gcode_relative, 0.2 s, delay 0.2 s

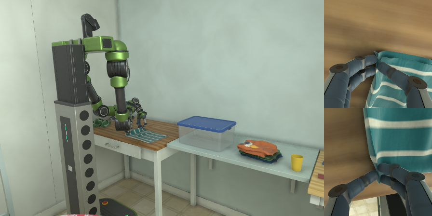R 401 97 809, 0 -7 -100, -4 -100 7, 0, tips 0 -8 141, 12 8 144, -12 9 144. L 581 97 809, 0 -5 -100, 10 -99 5, 1, tips 0 8 141, 12 -10 144, -12 -10 145. Base. Camera -864 -1376 1400, 75 64 -20, 65 -76 -2

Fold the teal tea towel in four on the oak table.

T1 G91 G1 X-0.7 Y-20.3 Z18.3 A-0.8 B-0.2 C0.4 S0.0
T2 G91 G1 X0.2 Y-19.9 Z19.4 A-1.0 B0.3 C-0.8 S0.0
